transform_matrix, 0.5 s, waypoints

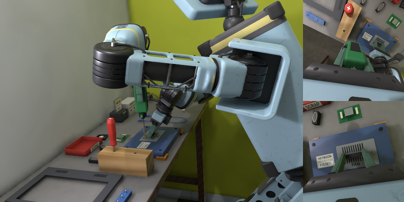R 472 -66 44, 50 0 -87, 2 -100 1, 49. L 425 109 259, 0 1 -100, 27 -96 -1, 42. Base. Camera 7 1003 520, 38 -89 -27, -93 -37 -9
right matrix: 0.866 0.024 0.500 0.472 0.027 -1.000 0.000 -0.066 0.500 0.014 -0.866 0.044; gripper: 0.049
left matrix: 0.962 0.274 -0.005 0.425 0.275 -0.961 0.013 0.109 -0.001 -0.013 -1.000 0.259; gripper: 0.042
base: 0.000 0.000 0.000

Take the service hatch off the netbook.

right matrix: 0.865 0.023 0.500 0.469 0.027 -1.000 0.000 -0.068 0.500 0.013 -0.866 0.063; gripper: 0.039
left matrix: 0.962 0.275 -0.005 0.425 0.275 -0.961 0.013 0.109 -0.001 -0.013 -1.000 0.260; gripper: 0.032
